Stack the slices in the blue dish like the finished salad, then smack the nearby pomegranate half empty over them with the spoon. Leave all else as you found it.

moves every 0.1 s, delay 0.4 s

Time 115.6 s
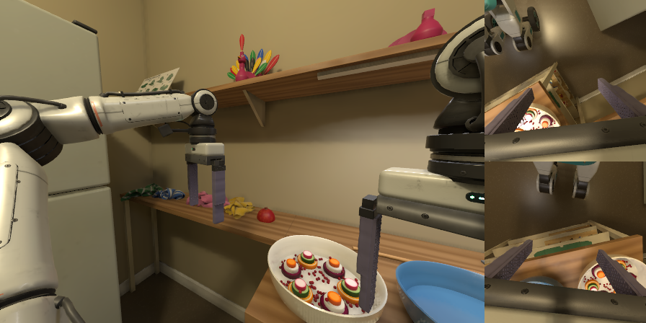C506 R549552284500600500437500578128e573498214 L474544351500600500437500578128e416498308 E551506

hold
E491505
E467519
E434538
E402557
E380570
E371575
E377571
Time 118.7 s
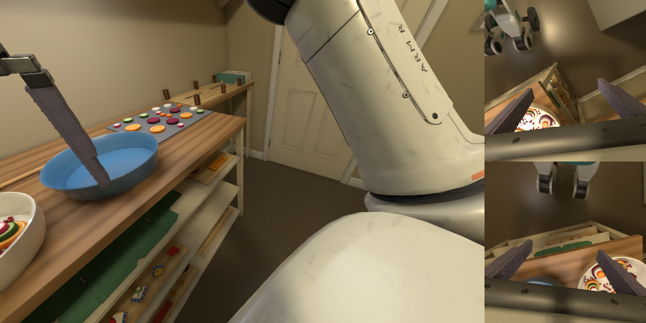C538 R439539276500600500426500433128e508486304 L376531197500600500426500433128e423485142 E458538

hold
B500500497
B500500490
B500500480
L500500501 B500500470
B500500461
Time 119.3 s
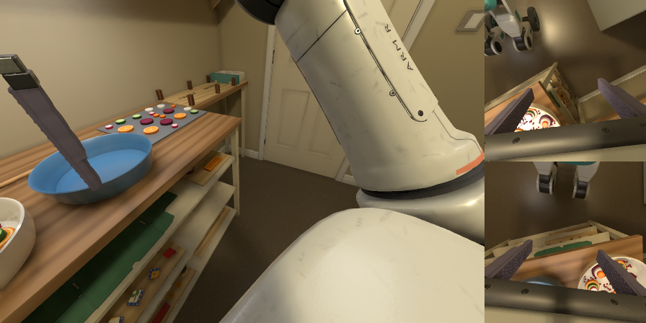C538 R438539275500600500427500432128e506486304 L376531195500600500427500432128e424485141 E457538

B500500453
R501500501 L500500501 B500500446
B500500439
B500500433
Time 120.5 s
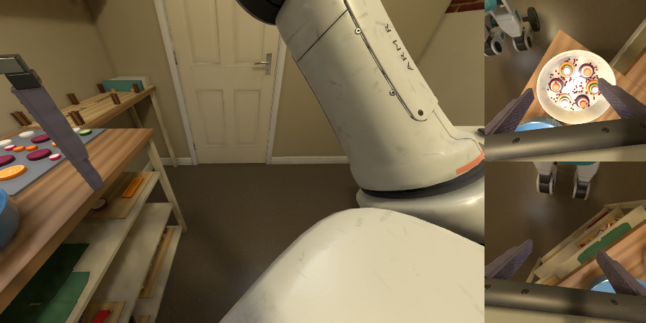C538 R439539275500600500427500432128e504486304 L376531196500600500427500432128e426485139 E457538

L500500499 B500500436
B500500442
B500500450
B500500458
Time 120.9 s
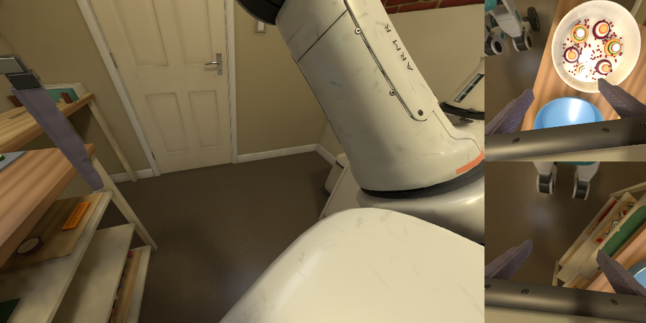C538 R439539275500600500427500432128e504486304 L376531196500600500427500432128e426485139 E457538

L500500499 B500500466
B500500476
R499500499 B500500486
L500500499
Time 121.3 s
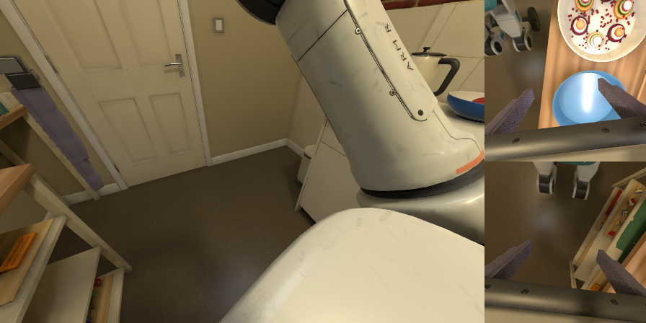C538 R439539275500600500427500432128e505486304 L376531196500600500427500432128e425485140 E457538

B504500499
B512500500
B520500500
B527500500
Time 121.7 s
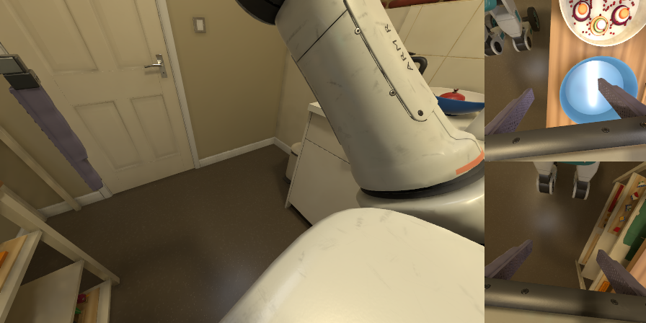C538 R438539275500600500427500432128e506486304 L376531195500600500427500432128e424485141 E457538

L500500500 B534500499
B541500499
B547500499
B552500500
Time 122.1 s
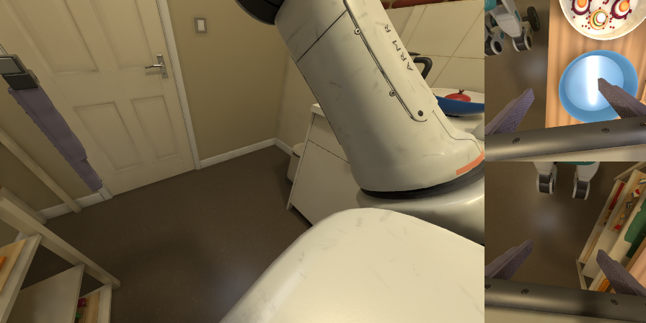C538 R438539275500600500427500432128e507486303 L376531195500600500427500432128e425485140 E457538

B557500500
B561500499
B565500499
B567500499
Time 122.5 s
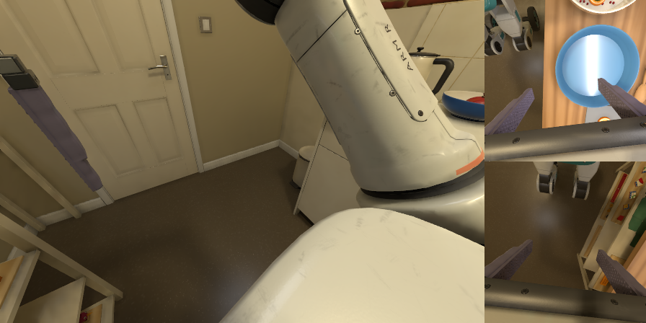C538 R438539275500600500427500432128e508486302 L376531195500600500427500432128e426485139 E457538

B569500499
B569500499
B569500500
B569500500
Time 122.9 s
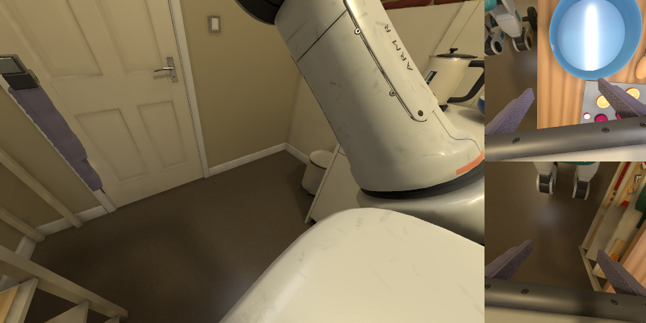C538 R438539275500600500427500432128e509486301 L376531195500600500427500432128e427485138 E457538

B567500499
B564500499
B561500499
B557500500
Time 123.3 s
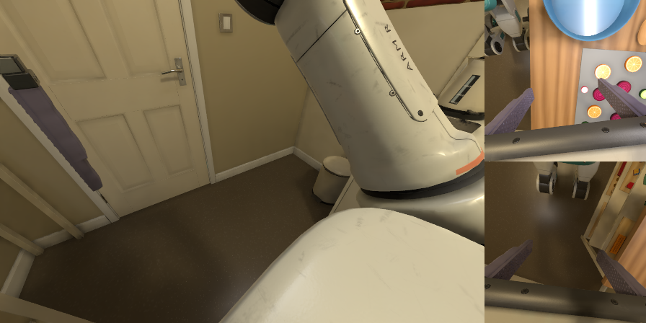C538 R438539275500600500427500432128e509486301 L376531195500600500427500432128e427485138 E457538

B552500500
B547500500
B541500499
B534500499
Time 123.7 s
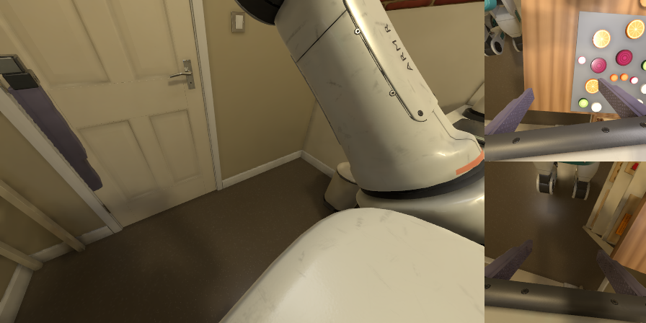C538 R438539275500600500427500432128e508486302 L376531195500600500427500432128e426485138 E457538

B527500500
B519500500
B512500500
hold
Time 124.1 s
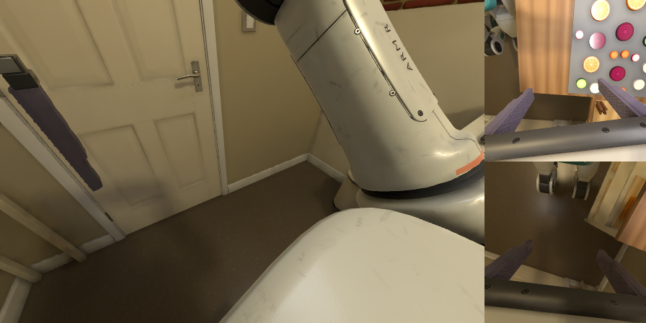C538 R438539275500600500427500432128e508486302 L376531195500600500427500432128e426485139 E457538

B500500502
B499500507
B500500512
B501500516
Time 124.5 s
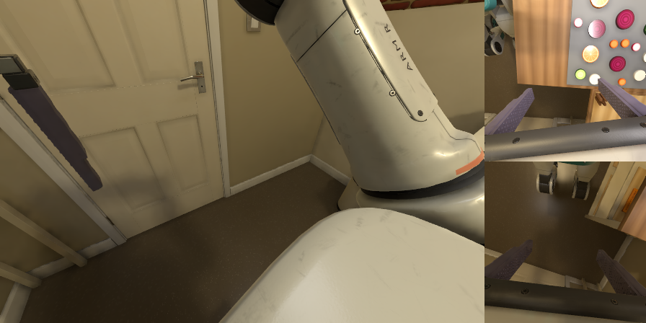C538 R438539275500600500427500432128e506486304 L376531195500600500427500432128e424485141 E457538

B501500521
B500500526
L500500499 B500500531
R500500499 B500500535
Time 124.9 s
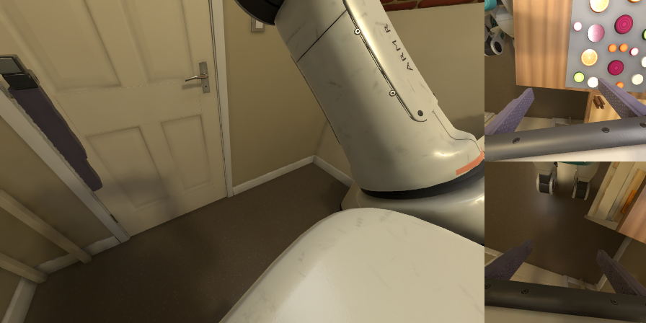C538 R438539275500600500427500432128e507486304 L376531195500600500427500432128e424485141 E457538

B500500539
B500500543
B500500547
B500500551
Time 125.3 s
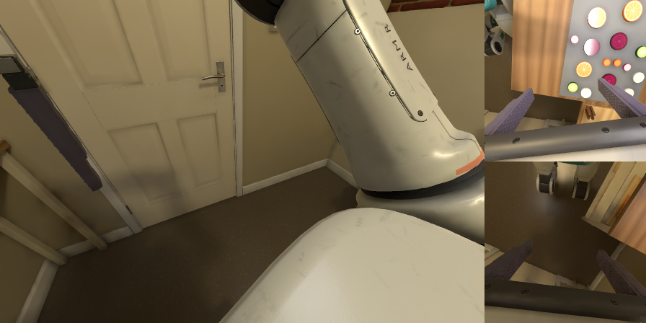C538 R438539275500600500427500432128e507486304 L376531195500600500427500432128e423485142 E457538

L500500499 B500500555
B500500559
B500500563
B500500566
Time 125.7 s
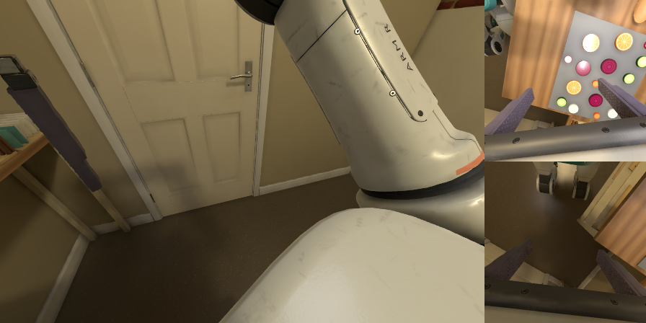C538 R438539275500600500427500432128e508486304 L376531195500600500427500432128e423485142 E457538

B500500568
B500500570
B500500573
R499500499 B500500576
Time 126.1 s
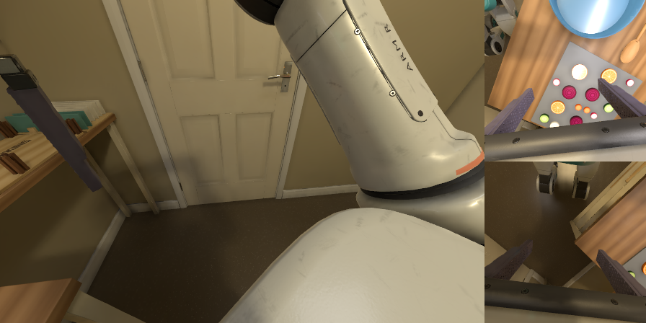C538 R438539275500600500427500432128e508486304 L376531195500600500427500432128e422485143 E457538

B500500578
B500500580
B500500581
B500500582
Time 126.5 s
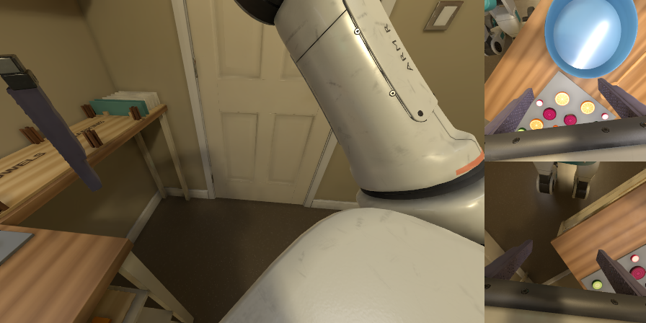C538 R438539275500600500427500432128e509486304 L376531195500600500427500432128e422485143 E457538

B500500583
B500500584
B500500585
B500500585
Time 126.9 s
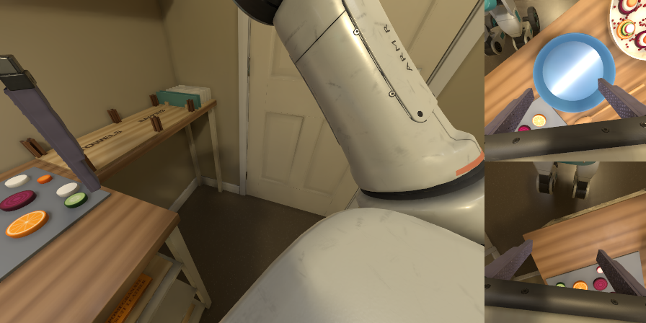C538 R438539275500600500427500432128e509486304 L376531195500600500427500432128e422485143 E457538

B500500584
B500500584
B500500584
B500500583
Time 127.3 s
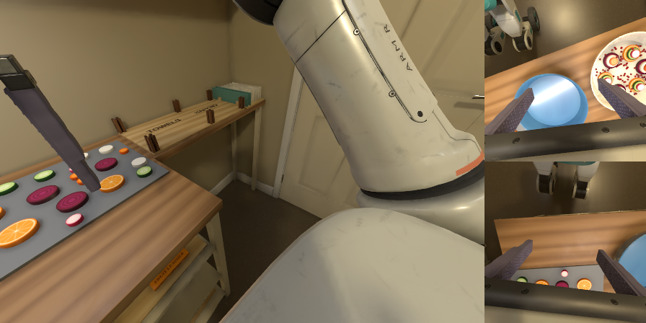C538 R438539275500600500427500432128e509486304 L376531195500600500427500432128e422485143 E457538

B500500581
B500500580
B500500578
B500500576
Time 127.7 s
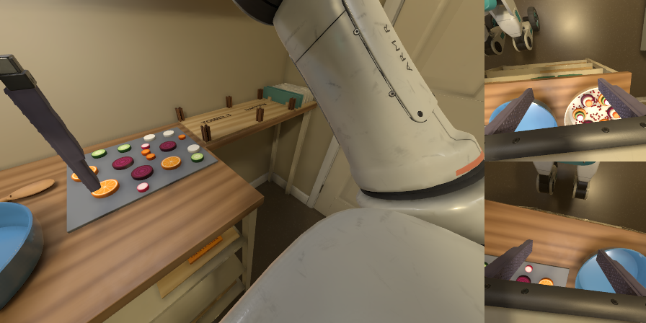C538 R438539275500600500427500432128e509486304 L376531195500600501427500432128e422485143 E457538

B500500574
B500500572
B500500569
B500500566
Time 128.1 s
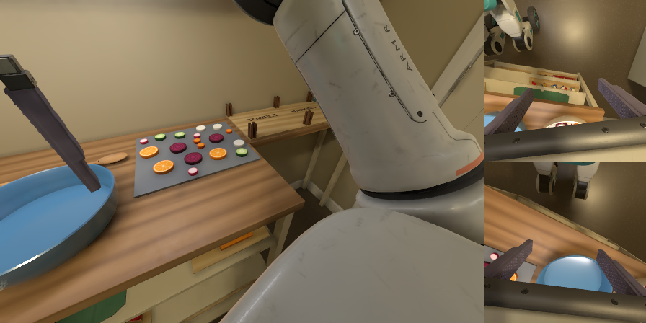C538 R438539275500600500427500432128e508486304 L376531195500600501427500432128e422485143 E457538

B500500562
B500500559
R501500501 B500500556
B500500553
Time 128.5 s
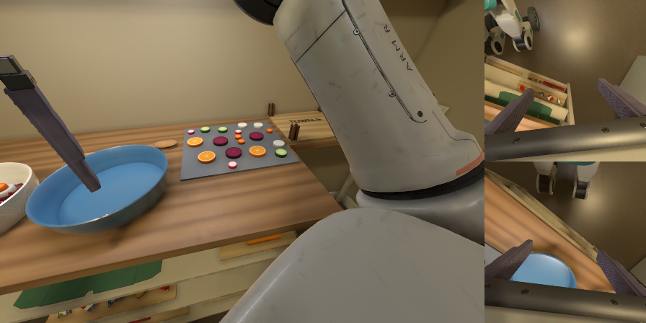C538 R438539275500600500427500432128e508486304 L376531195500600501427500432128e422485143 E457538

B500500548
B500500544
B500500540
L500500501 B500500536
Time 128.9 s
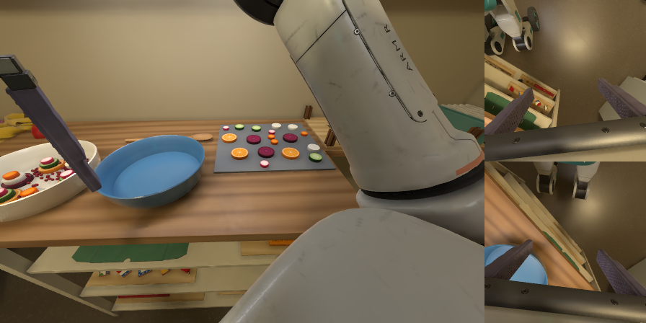C538 R438539275500600500427500432128e508486304 L376531195500600500427500432128e423485142 E457538

B500500532
B500500527
B500500522
B500500517
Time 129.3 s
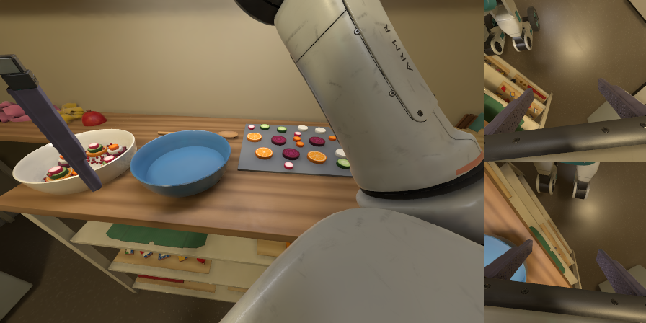C538 R438539275500600500427500432128e507486304 L376531195500600500427500432128e423485142 E457538

R500500501 L500500501 B500500513
B500500508
hold
hold
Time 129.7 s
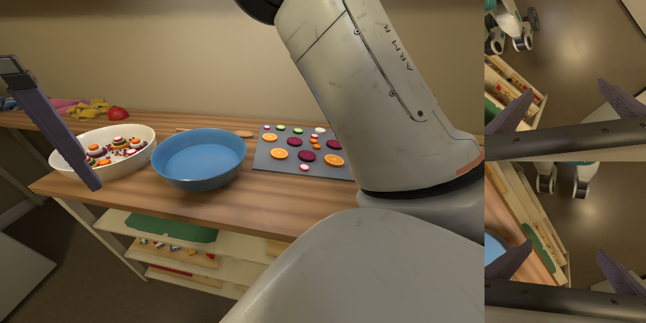C538 R438539275500600500427500432128e507486304 L376531195500600500427500432128e424485141 E457538

hold
R500497500 L500497500
R500492500e500492500 L500492500e500492500
R500486500e500484500 L500486500e500484499
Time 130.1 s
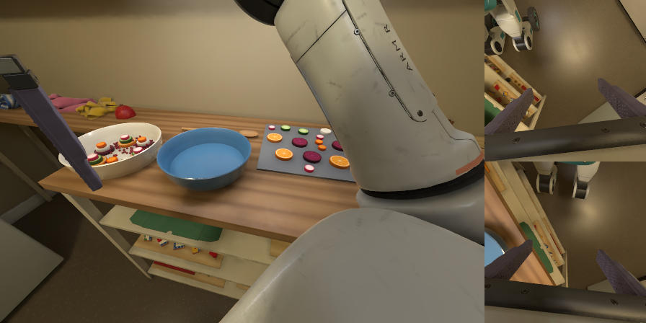C538 R438539275500600500427500432128e506486304 L376531195500600500427500432128e424485141 E457538

R500480500e500480500 L500481500e500480499
R500476500e500479499 L500476500e500479501
R500475500e500479498 L500474500e500478502
R500478500e500480499 L500478500e500479501
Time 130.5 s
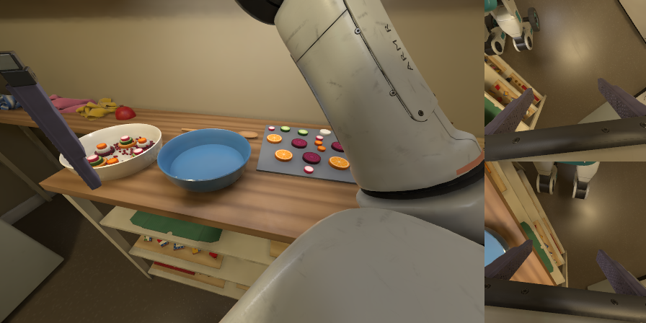C538 R438539275500600500427500432128e506487304 L376531195500600500427500432128e424486141 E457538

R500480500e500480500 L500481500e500480500
R500480500e500480500 L500481500e500480499
R500480500e500480500 L500480500e500480499
R500480500e500480500 L500480500e500480500
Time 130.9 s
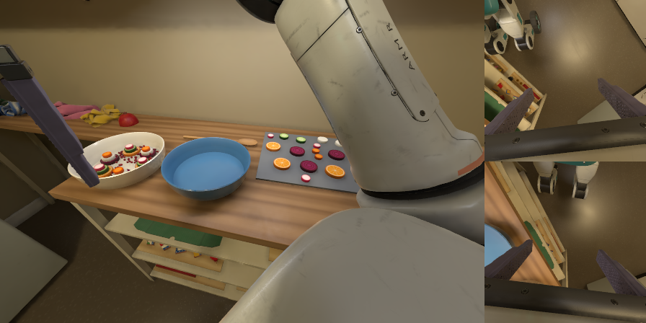C538 R438537275500600500427500432128e506486304 L376529195500600500427500432128e424486142 E457538

R500481500e500480500 L500480500e500480500
R500481500e500480500 L500480500e500480500
R500481500e500480500 L500481500e500481499
R500481500e500480500 L500481500e500481499
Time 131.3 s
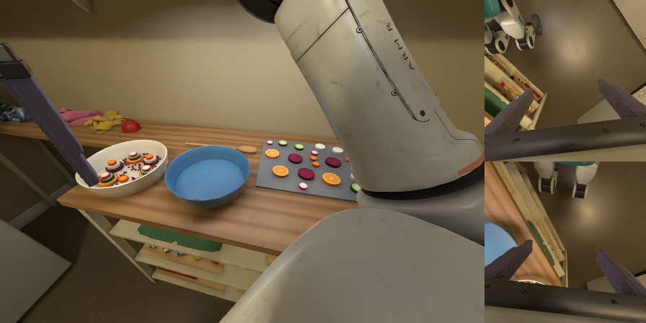C538 R438537275500600500427500432128e506486303 L376530195500600500427500432128e424486142 E457538

R500480500e500480500 L500480500e500480500
R500480500e500480500 L500480500e500480500
R500481500e500481501 L500482500e500480499
R500486500e500481502 L500486500e500482498
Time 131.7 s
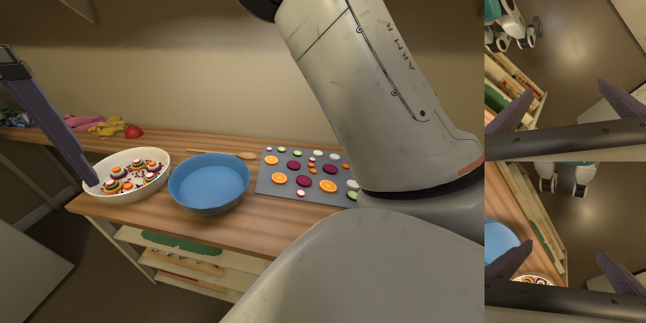C538 R438538275500600500427500432128e506486303 L376530195500600500427500432128e424486142 E457538

R500492500e500487502 L500492500e499488498
Le500496499
hold
hold
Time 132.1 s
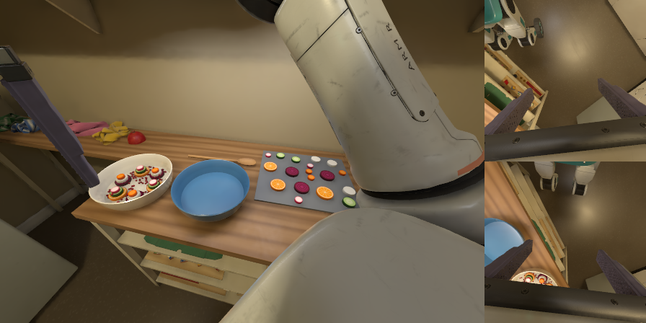C538 R438538275500600500427500432128e506487304 L376530195500600500427500432128e424486141 E457538

hold
hold
R506502506500505500487
R514506513500512500474
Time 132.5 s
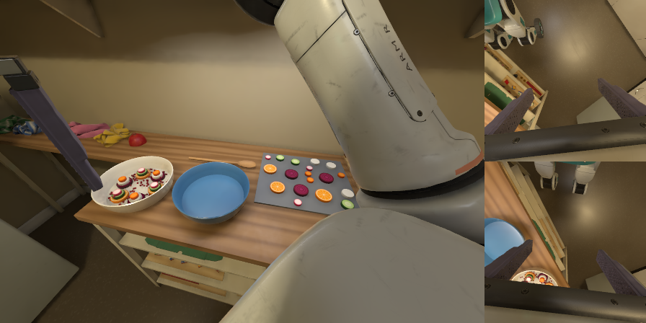C538 R438539275500600500427500432128e506486304 L376532195500600500427500432128e424485141 E457538

R524510523500520500500
R533513531500526500472e537496523
R536515534500529500500e543496522
R537515534500531500487e543499520
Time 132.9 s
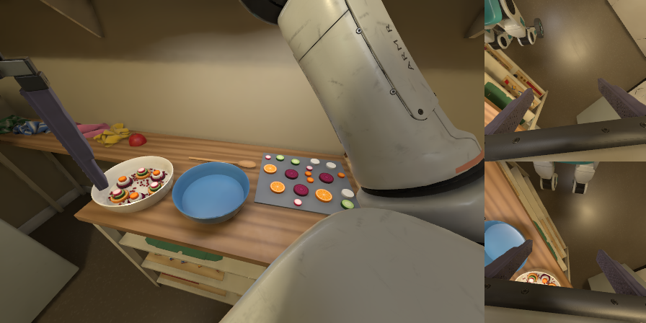C538 R440540277500600500423500436127e507486305 L377531195500600500427500432128e424485141 E457538

R537515534500531500500e542502517
R536516534500530499497e542504514
R537516535500530499500e542506512
R537515535500531500500e542508510
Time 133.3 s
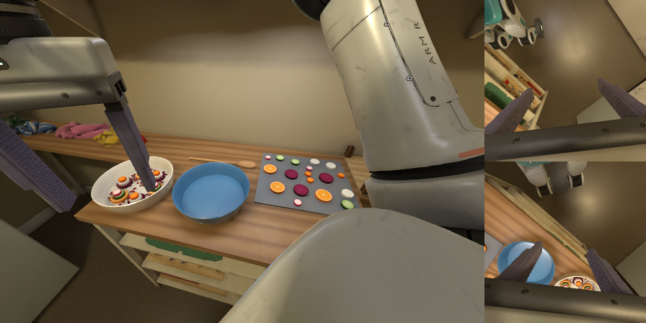C538 R454547290500600500404500472080e523485314 L376532195500600500427500432128e424485141 E457538

R538515534500531499500e541510509
R537516534500531499500
R536516535500530499500e538523512
R537515535500530499500e537531514
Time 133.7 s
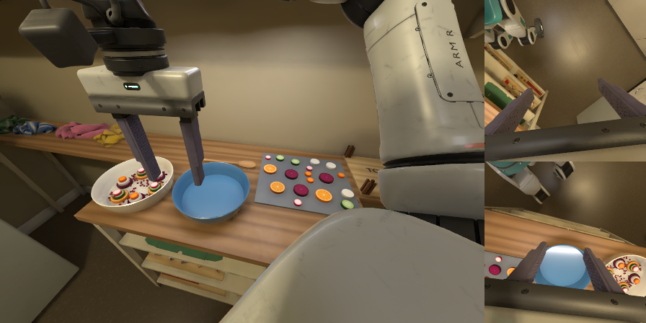C538 R471554306500600500402500519074e542486321 L376532195500600500427500432128e424485141 E457538

R538514535501531499500e537532511
R537513535501531499500
R537510535500530499500e533531503
R538506536501530500500
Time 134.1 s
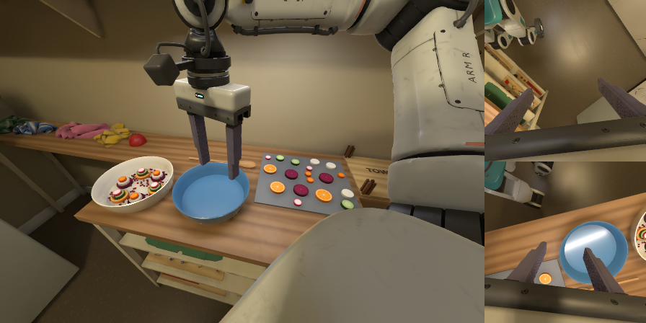C538 R487561321500600499421500562074e561494326 L376532195500600500427500432128e424485141 E457538

R539505537501531499500
R539504537500531499500
R538504537500530499500
R539504537501530499500
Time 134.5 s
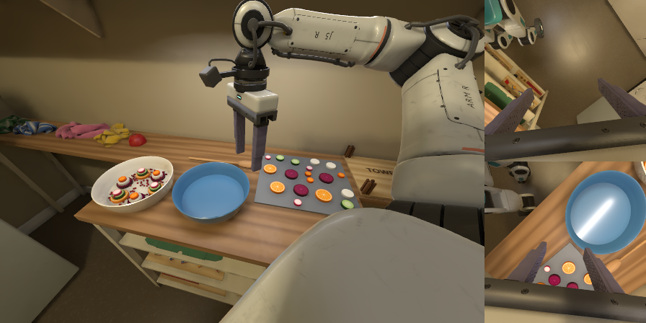C538 R504566337499600499459500591074e577508329 L376531195500600500427500432128e424485141 E457538

R539504537501531499500
R538504537501531499500
R537504536501530499500
R536503534501528499500
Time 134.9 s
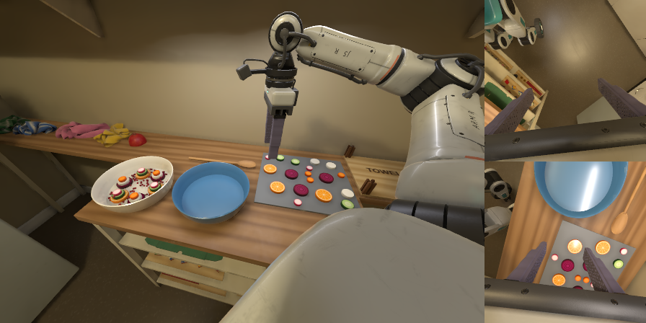C538 R521568353499600499505501600074e588520328 L376531195500600500427500432128e424485141 E457538

R528502527501522499500
R518501519501514499500
R509500510501507499500
hold
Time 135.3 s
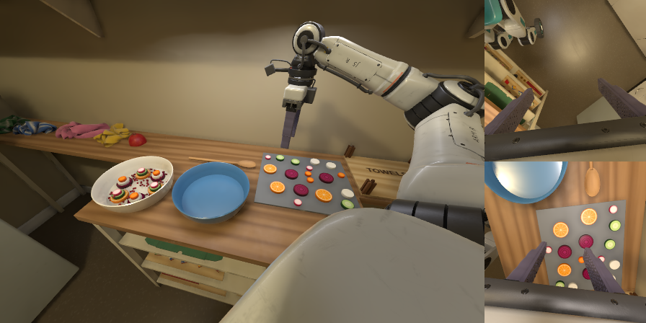C538 R538570368499600499550501587074e594529326 L376531195500600500427500432128e424485141 E457538

R500499501
hold
hold
hold
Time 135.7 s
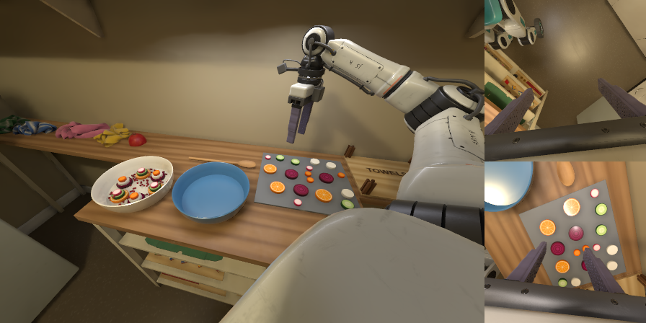C538 R546571375500600500565500576074e595531325 L376531195500600500427500432128e424485141 E457538

R499499500
hold
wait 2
R502508497
R505517492500501500500
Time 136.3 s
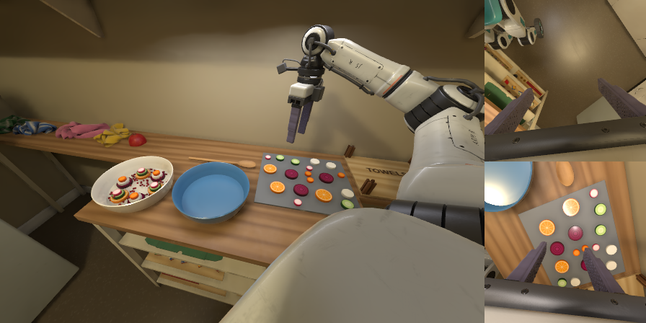C538 R545571375500600500565500576074e595531325 L376531195500600500427500432128e424485141 E457538

R509528487500502501500
R512537483500503501500
R513541481500503500500e518530483
R513541480500503500500e518523479
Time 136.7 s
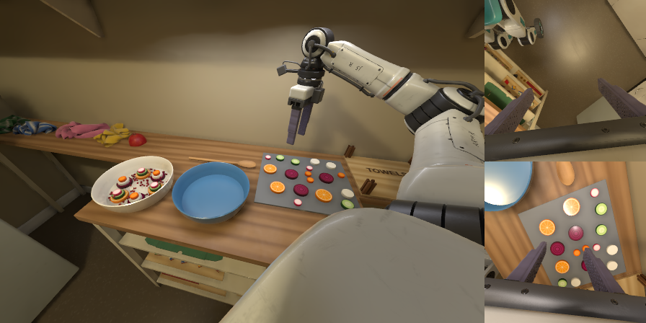C538 R546573374500600500565500576074e595532325 L376531195500600500427500432128e424485141 E457538

R513541480499503500500
R513539482499503500500
R510531486
R507521490500501500500
